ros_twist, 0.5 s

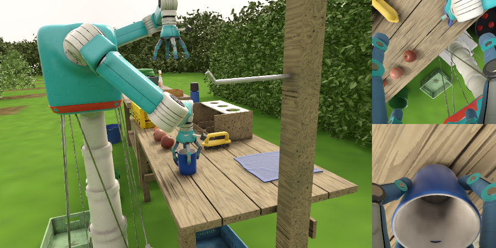R 363 -145 66, -1 1 -100, -99 15 1, 72, tips 0 -43 123, 45 0 123, 0 42 123, -40 0 123. L 354 -16 484, 0 0 -100, 0 -100 0, 126, tips 0 73 123, 73 0 123, 0 -73 123, -73 0 123. Camera 74 -1137 483, 27 93 -25, 95 -29 -5

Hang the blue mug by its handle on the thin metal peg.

right_twist: {linear: {x: -0.002, y: -0.001, z: 0.019}, angular: {x: 0.00, y: 0.00, z: 0.00}}
right_gripper: {position: 0.056}
right_thumb: {thumb_x: 0.000, thumb_y: 0.016, thumb_z: -0.008}
right_index: {index_x: -0.020, index_y: 0.000, index_z: -0.012}
right_middle: {middle_x: 0.000, middle_y: -0.020, middle_z: -0.014}
right_ring: {ring_x: 0.020, ring_y: 0.000, ring_z: -0.015}
left_twist: {linear: {x: 0.000, y: 0.000, z: 0.000}, angular: {x: 0.00, y: 0.00, z: 0.00}}
left_gripper: {position: 0.126}
left_thumb: {thumb_x: 0.000, thumb_y: 0.000, thumb_z: 0.000}
left_index: {index_x: 0.000, index_y: 0.000, index_z: 0.000}
left_middle: {middle_x: 0.000, middle_y: 0.000, middle_z: 0.000}
left_ring: {ring_x: 0.000, ring_y: 0.000, ring_z: 0.000}
